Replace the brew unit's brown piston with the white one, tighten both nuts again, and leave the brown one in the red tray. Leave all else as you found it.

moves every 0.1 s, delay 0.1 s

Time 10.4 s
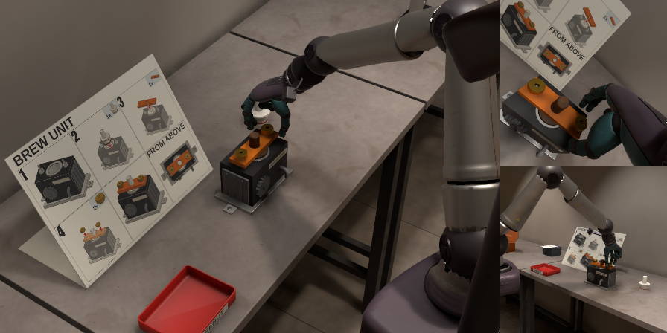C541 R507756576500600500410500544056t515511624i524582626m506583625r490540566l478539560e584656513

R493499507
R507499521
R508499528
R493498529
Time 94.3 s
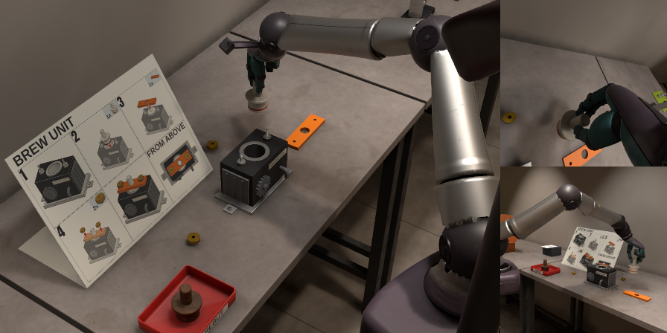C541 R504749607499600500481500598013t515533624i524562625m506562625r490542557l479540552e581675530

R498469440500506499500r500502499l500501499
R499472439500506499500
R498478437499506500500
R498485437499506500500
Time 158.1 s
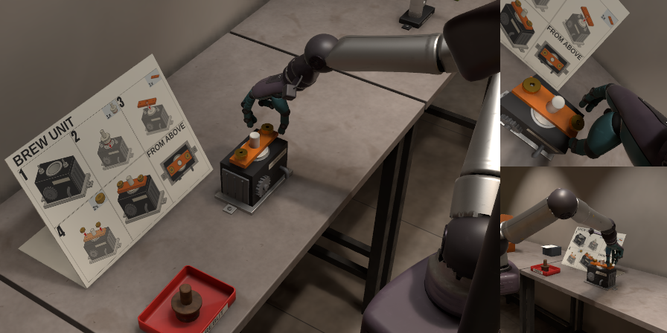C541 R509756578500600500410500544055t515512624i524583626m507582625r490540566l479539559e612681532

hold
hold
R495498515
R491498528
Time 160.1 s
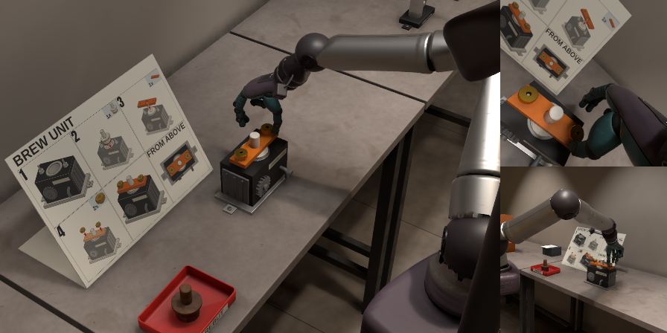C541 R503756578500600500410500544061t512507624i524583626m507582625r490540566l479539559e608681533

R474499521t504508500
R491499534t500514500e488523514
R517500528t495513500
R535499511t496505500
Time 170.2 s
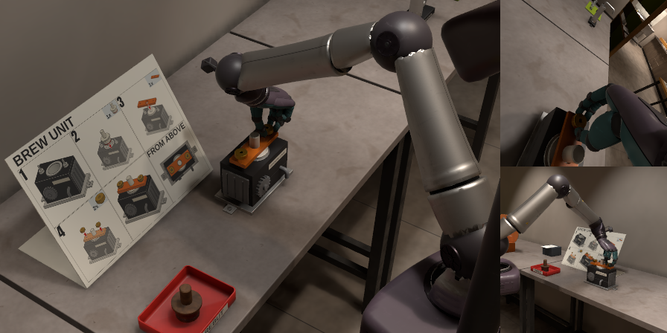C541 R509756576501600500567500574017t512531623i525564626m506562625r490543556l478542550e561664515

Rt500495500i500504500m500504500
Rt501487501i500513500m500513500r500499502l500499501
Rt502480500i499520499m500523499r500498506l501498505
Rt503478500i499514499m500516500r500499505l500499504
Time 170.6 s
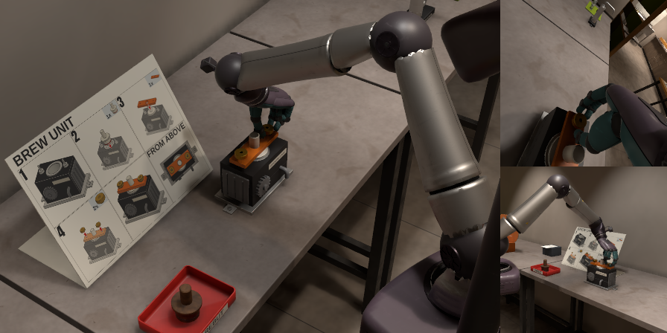C541 R509756576501600500567500574028t512527624i525571626m506569625r490543556l478541551e561664515

Rt503478500i499506500r500499503l500500504
Rt503478499r500500502l500499504
Rt502479499r500500502l501499504
Rt501480499r500500502
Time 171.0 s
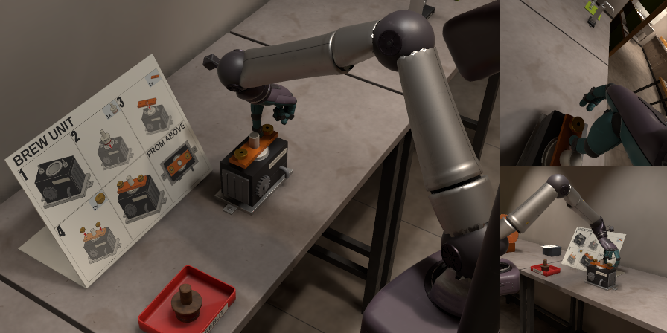C541 R510755577500600500567500574055t516515624i524585625m506585625r490541562l478540556e562664515

R496502494t499481498r500500502
R496495494500498500500t499481498r500500502l500500501
R496485493500497500500t498481498e504495497
R496473492500489500500t497481498r500499501e512486491
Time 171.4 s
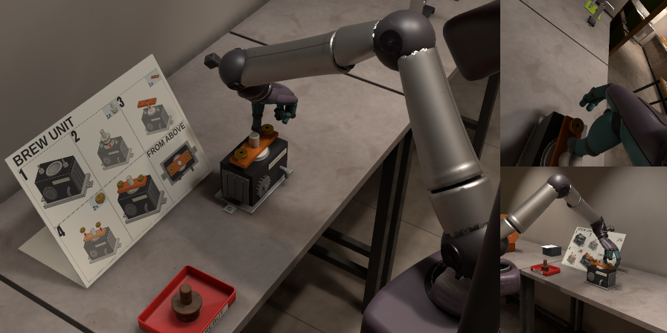C541 R510755578500600499567500574058t518512624i524585626m506585625r490541564l479539559e562664515

R498465492501478500500t495482497r500499501e522478485
R501462491500469500500t493482497e531472480
R505464492501464500500t496497499e536472478
R507467493500463500500t500512502
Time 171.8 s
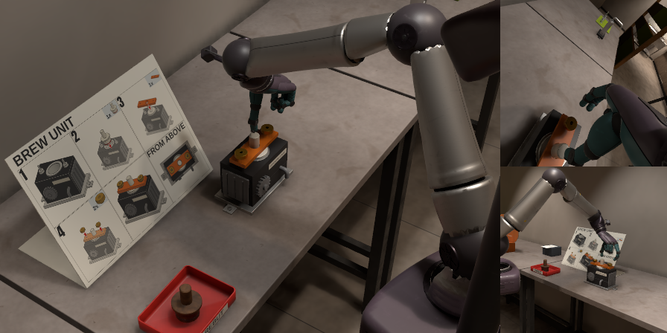C541 R509745575500600500552500586075t515495622i524585626m506585625r490540566l478539560e568657511

R508470491500463500500t501514502
R510471486500463500500t501510501
R513472482500463500500
R515477480501468500500
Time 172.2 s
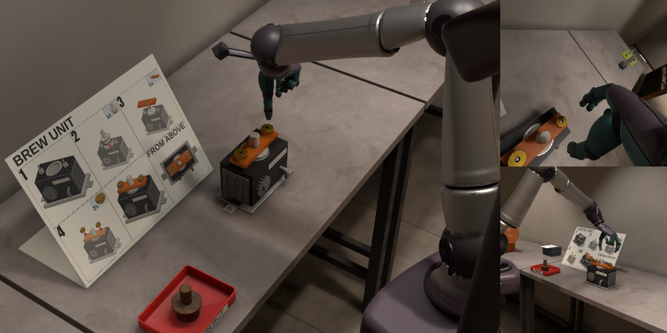C541 R511735572500600499512501599062t515507624i524585626m506585625r490540566l478539560e581649502

R515482481501474500500
R511489485500483501500e521491481
hold
hold
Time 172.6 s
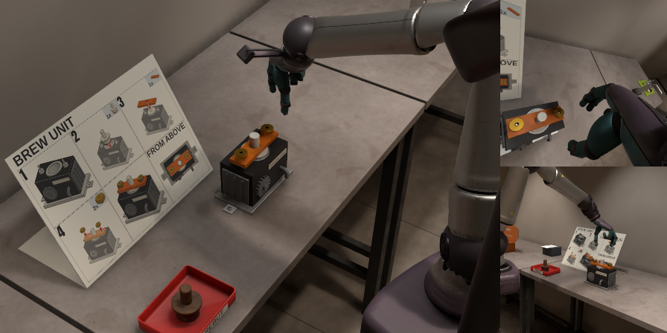C541 R516729567500600500480500598061t515509624i524585626m506585625r490540566l478539560e591643492

R501499498500499500500
R501500499
hold
hold
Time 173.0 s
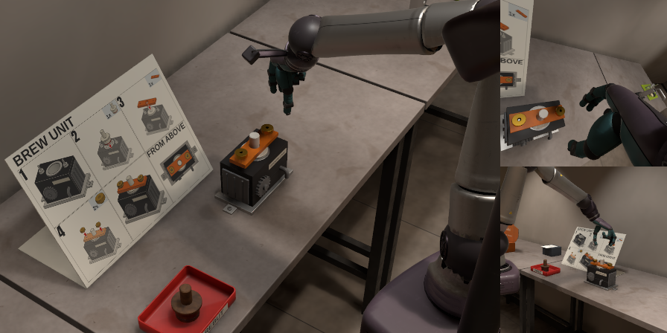C541 R516728566500600500477500597061t515509624i524585626m506585625r490540566l478539560e592643492

hold
R501499499
R501499500
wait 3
R496508508500501500500t500503500i500498500m501498500
R491519516t500506500i500493500m501493500
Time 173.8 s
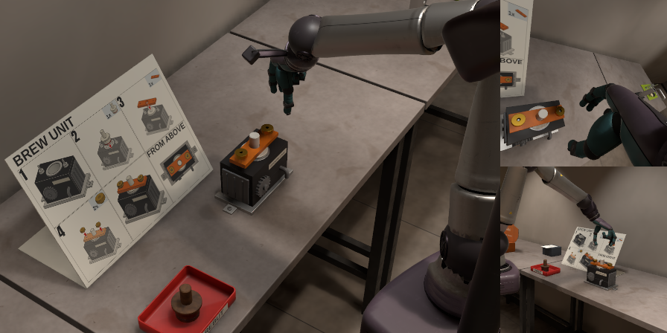C541 R516728566500600500477500597061t515509624i524585626m506585625r490540566l478539560e592643492

R485535525500502500500i500498500m500498500
R484548527500503500500t500504500i500497500m500496500
R487555522t500504500i500495500m500495500e478526540
R492556514500502500500t500504500i500495500m500495500e480524533
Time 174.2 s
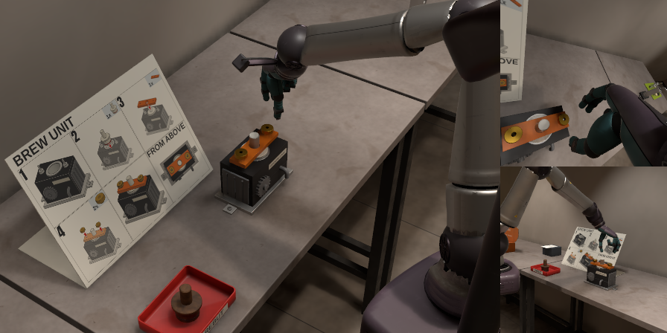C541 R511740574500600499480501598050t515515624i524580626m506579625r490540566l478539560e587648502

R496546506t500504500i500496500m500496500e485518523
R499533502t500506499i500496499m500497499r500500499l500500499e488512514
R500518500t500501500i500499500m500499500r500500501l501500500e493506508
R501508499t500505500i500496500m500497500r500500499l501500499e497503504
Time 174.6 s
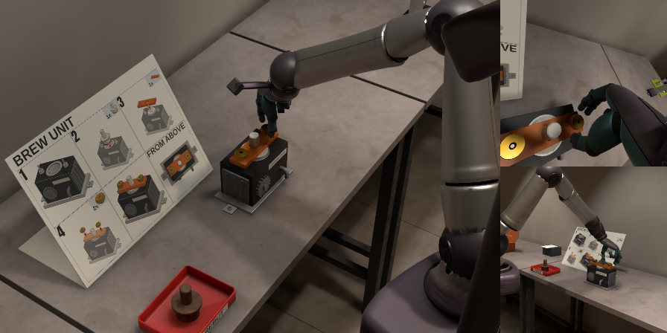C541 R509755576500600499481501598038t515521624i524574625m506574625r490540565l478539559e582655511

Rt500498501i500501500m500501501r500500501l500500501
Ri500501500
hold
hold
Rt500513500i500488500m500487500
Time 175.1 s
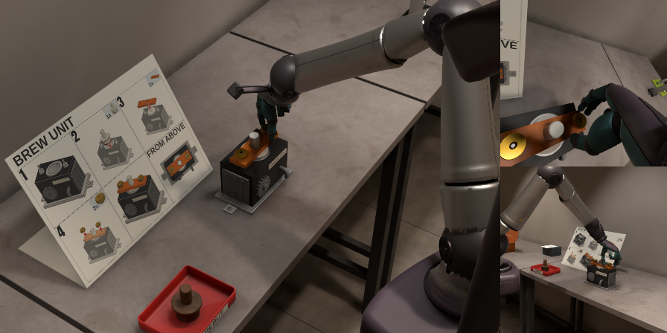C541 R510756576500600499481501598040t515519625i524574625m506575626r490540566l478539560e581655512

hold
R500500500501500501500t500503499i500496499m500497499
Rt500505498i499497498m500499498r500500499l501500499
Rt501512496i499494498m499496497r500500497l501500497
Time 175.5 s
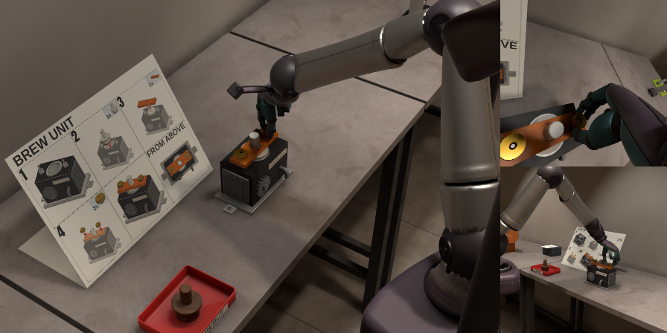C541 R510756577500600500481500598021t515529625i524566626m507564626r490540566l478539560e581655512

R501499499t502518495i499491498m499492497
R501498500500500500500r500500497l501500497
R501498500500502500500i499491498r500500497l501500497
R501498500500512500500t501510497i499493498m500498500r500500497
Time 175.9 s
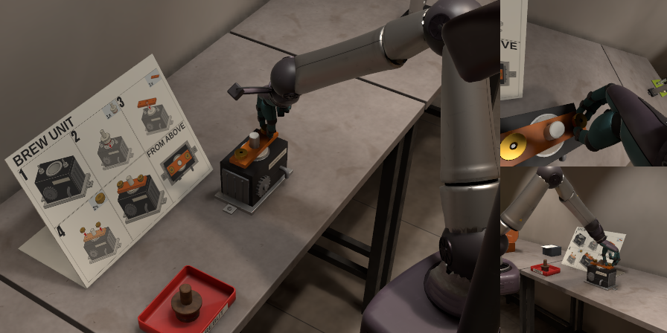C541 R509756576500600500481500598017t515531624i524565625m506562624r490540563l479539557e581655512

R500498499500525500500r500500497l500500498
R500498499500541500500r500500497l500500498
R500499499500552500500l500500498e461515506
R500499499500559500500t505512497m500496499r499501498l500501498
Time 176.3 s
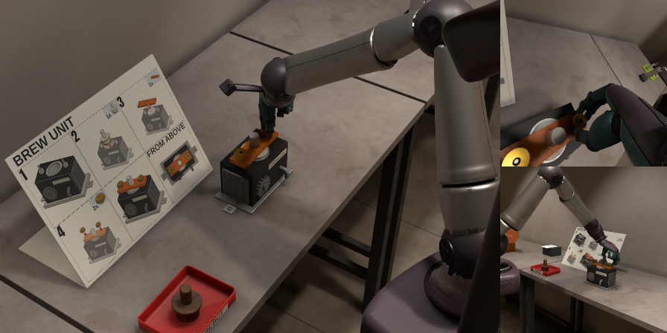C541 R509756576499600500504500600018t512531624i524564625m506563624r491540559l479539554e575656511

R500498499500562499500t507514496i498493498m500495498
R500498499500563499500t510516496i498492498
R499498499500562499500t512517495r500501499l500501499e458538517
R498499500500559500500i499492498
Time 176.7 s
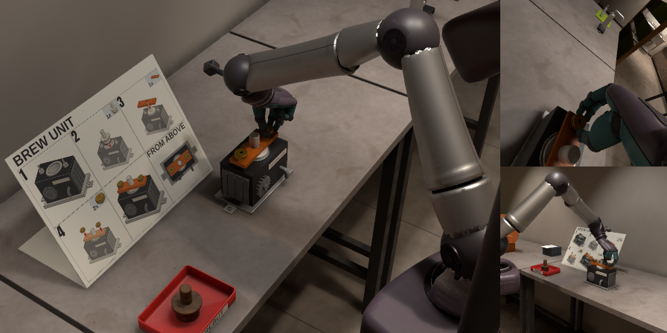C541 R510756576499600500566500575015t508532623i524564625m506560623r490540558l479540552e562663514

R499499500500553500500t512516495r500501499l500501499
R500499500500537500500t512515495i498491497m500495498r500502499
Rt513515496
hold
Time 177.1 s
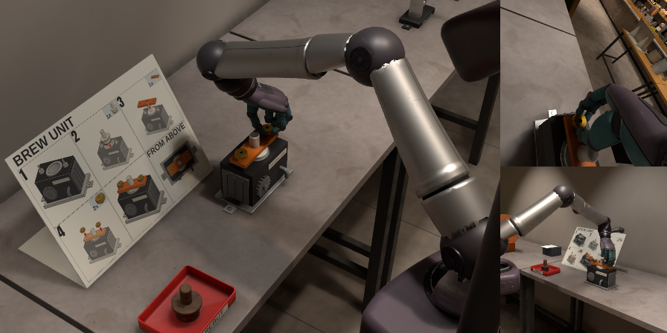C541 R509756576500600500597500526015t509533623i525564625m506562624r490542556l478542551e551674519

R501499500500503500500
Rt514514495i497489496
hold
Rt508507498i498494498m500498499
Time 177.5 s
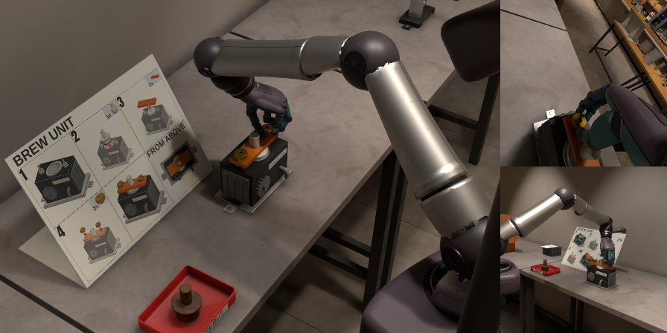C541 R509756576500600501598500519015t510533623i525565625m506562624r490543556l478542551e550676519

Rt499500500i500500501m500500501
Rt500498500i500502500m500502500
Rt500496500i500504500m500504500
Rt503488501i500510500m500511500r500499502l500499501
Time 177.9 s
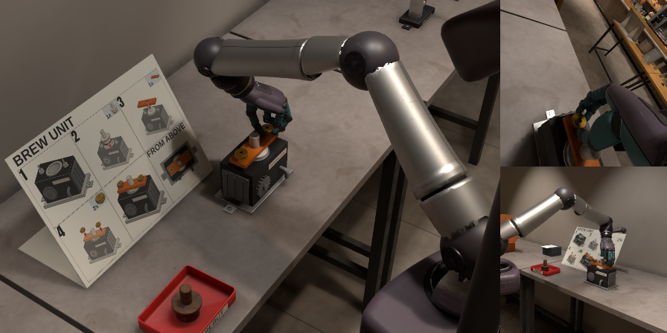C541 R509756576500600501598500519018t508532623i525567626m506563624r490543556l478542551e550676519

R502500500t505475501i499519500m500524500r500497503l501497503
Rt505481501i499514500m500518501r500498506l501498505
Rt503490500m500509500r500499504l500499503
Ri500501500l500500502
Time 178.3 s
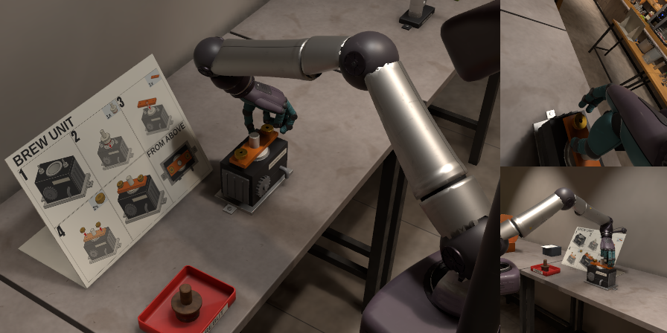C541 R509756576500600500598500519058t513511624i524584626m506584625r490540560l479539554e550676519

Rt501500500r500500502l500500502
R501494500
R501484500500498500500r500500502l500500502
R502472499500492500500r500500502
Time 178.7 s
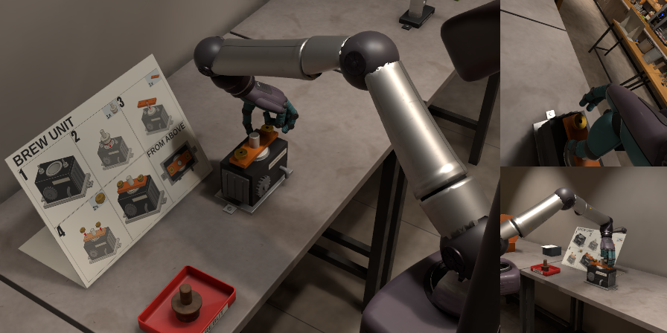C541 R509755576500600500598500519060t515509624i524585626m506584625r490540563l478539557e550676519

R503464497500481500500m501500501r500500502l501500502e515475488
R504461496500471500500r500500502e523467484
R505463494500465500500
R506466493500464500500
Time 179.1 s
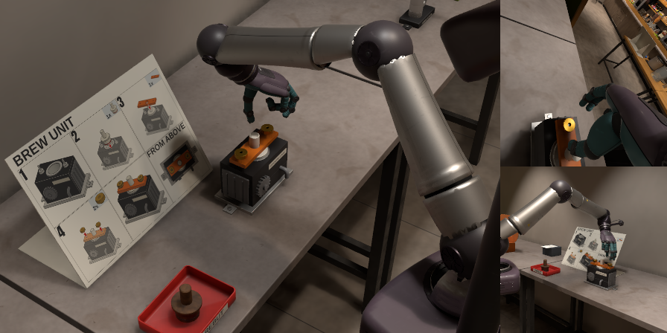C541 R509744575500600500592500540060t515509624i524585626m507585626r490540566l479539559e554669516

R507469490500463500500
R510471487500463500500
R513473483500463500500
R514477480500467500500e539469469
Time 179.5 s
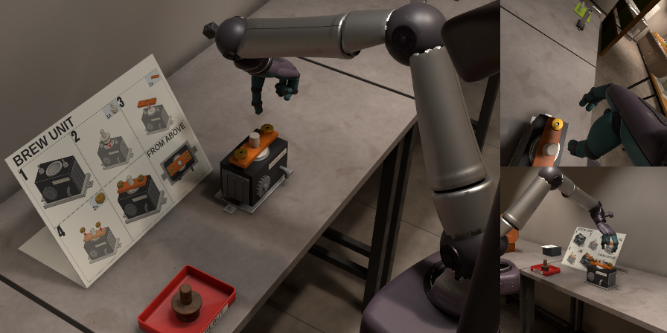C541 R511734572500600500567500574060t515509624i524585626m507585626r490540566l479539559e565656507

R515482480500473500500
R512488483500481500500
hold
hold
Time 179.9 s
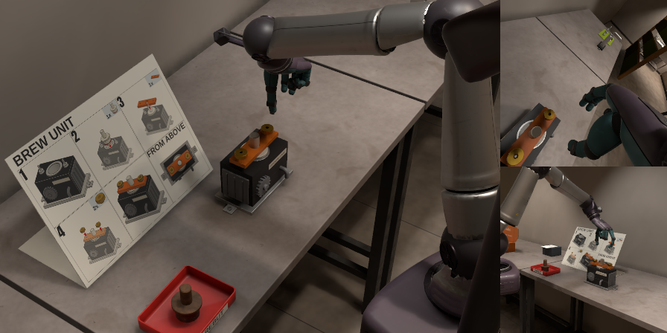C541 R516729566500600500543500590060t515509624i524585626m507585626r490540566l479539559e577647498

hold
hold
hold
hold
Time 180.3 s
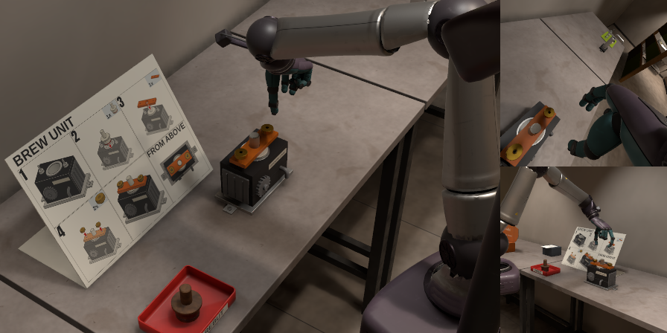C541 R516729566500600500541500591060t515509624i524585626m507585626r490540566l479539559e578646496

hold
hold
hold
hold
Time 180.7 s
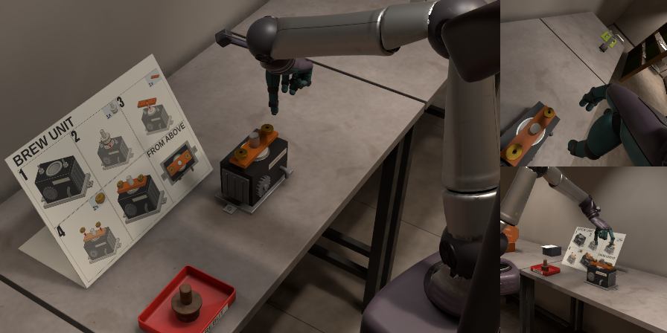C541 R516729566500600500541500591060t515509624i524585626m507585626r490540566l479539559e578646496

hold
hold
hold
hold
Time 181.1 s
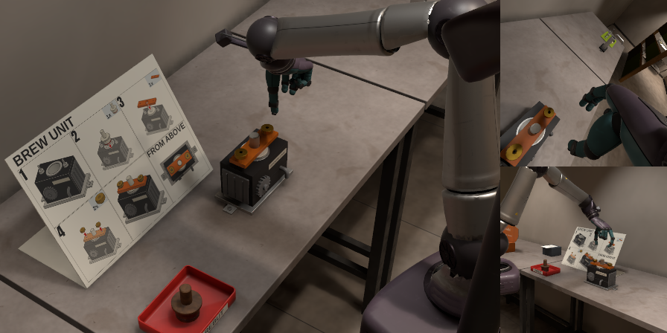C541 R516729566500600500541500591060t515509624i524585626m507585626r490540566l479539559e578646496

done
